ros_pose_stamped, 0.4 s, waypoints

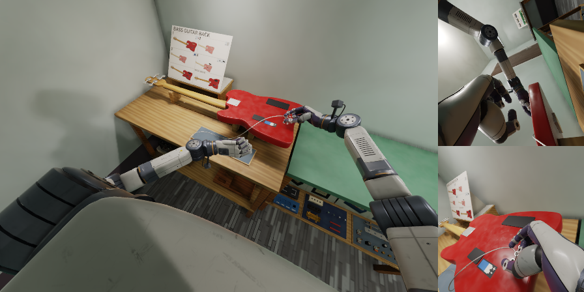R 723 -29 971, -20 84 -51, 97 24 0, 12, tips 15 30 125, 14 71 126, 6 43 74, -10 40 65, -22 39 60. L 521 95 950, 91 -41 -8, 38 89 -26, 5, tips 17 -32 106, 18 -61 108, 7 -44 74, -10 -40 66, -22 -39 59. Base. Head 26 53. Camera 117 33 1440, 54 26 -80, 44 -90 0
right_pose: {position: {x: 0.7233, y: -0.0292, z: 0.9713}, orientation: {x: -0.536, y: -0.683, z: -0.307, w: 0.390}}
right_gripper: {position: 0.0120}
right_thumb: {thumb_x: 0.0154, thumb_y: 0.0304, thumb_z: 0.1246}
right_index: {index_x: 0.0142, index_y: 0.0713, index_z: 0.1256}
right_middle: {middle_x: 0.0064, middle_y: 0.0435, middle_z: 0.0742}
right_ring: {ring_x: -0.0096, ring_y: 0.0404, ring_z: 0.0650}
right_little: {little_x: -0.0215, little_y: 0.0387, little_z: 0.0597}
left_pose: {position: {x: 0.5215, y: 0.0949, z: 0.9500}, orientation: {x: 0.059, y: 0.731, z: -0.230, w: 0.639}}
left_gripper: {position: 0.0052}
left_thumb: {thumb_x: 0.0174, thumb_y: -0.0324, thumb_z: 0.1061}
left_index: {index_x: 0.0181, index_y: -0.0612, index_z: 0.1076}
left_middle: {middle_x: 0.0066, middle_y: -0.0439, middle_z: 0.0739}
left_ring: {ring_x: -0.0096, ring_y: -0.0402, ring_z: 0.0656}
left_little: {little_x: -0.0216, little_y: -0.0387, little_z: 0.0595}
base: {forward: 0.0000, left: 0.0000, turn_left: 0.000}
head: {pan: 0.453, tilt: 0.925}

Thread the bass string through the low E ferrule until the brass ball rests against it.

right_pose: {position: {x: 0.7180, y: -0.0274, z: 0.9913}, orientation: {x: -0.539, y: -0.734, z: -0.253, w: 0.326}}
right_gripper: {position: 0.0007}
right_thumb: {thumb_x: 0.0152, thumb_y: 0.0358, thumb_z: 0.1231}
right_index: {index_x: 0.0156, index_y: 0.0622, index_z: 0.1240}
right_middle: {middle_x: 0.0063, middle_y: 0.0435, middle_z: 0.0743}
right_ring: {ring_x: -0.0096, ring_y: 0.0404, ring_z: 0.0658}
right_little: {little_x: -0.0211, little_y: 0.0388, little_z: 0.0592}
left_pose: {position: {x: 0.5218, y: 0.0953, z: 0.9504}, orientation: {x: 0.059, y: 0.731, z: -0.230, w: 0.639}}
left_gripper: {position: 0.0055}
left_thumb: {thumb_x: 0.0174, thumb_y: -0.0317, thumb_z: 0.1069}
left_index: {index_x: 0.0182, index_y: -0.0605, index_z: 0.1073}
left_middle: {middle_x: 0.0066, middle_y: -0.0440, middle_z: 0.0741}
left_ring: {ring_x: -0.0097, ring_y: -0.0392, ring_z: 0.0645}
left_little: {little_x: -0.0214, little_y: -0.0387, little_z: 0.0595}
head: {pan: 0.451, tilt: 0.925}
